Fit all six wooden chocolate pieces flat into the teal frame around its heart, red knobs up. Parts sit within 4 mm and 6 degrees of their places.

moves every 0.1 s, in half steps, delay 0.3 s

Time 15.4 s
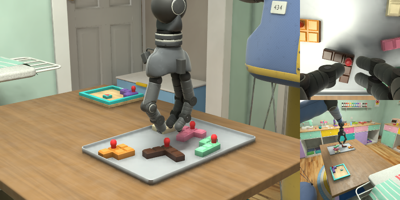C516 R508584493500600500579500562017t500480676i515519678m485519678e485459594

R500528500
R502522501
R502512501
hold
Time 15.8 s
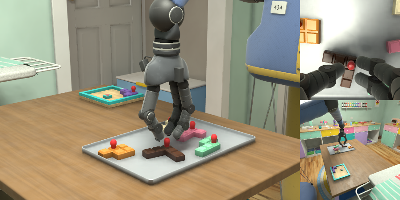C516 R507589492500600500579500562017t500480676i515519678m485519678e485462592

hold
hold
Rt500504500i500495500m500495500
hold
Rt500504500m500495500
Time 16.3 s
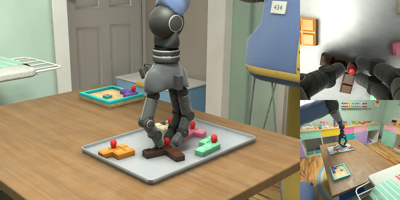C516 R506592492500600500579500562017t500480676i515519678m485519678e484464592

Rt500504500i500495500m500495500
Rt500504500i500495500m500495500
Rt500504500i500495500m500495500
Rt500499500i500495500m500498500
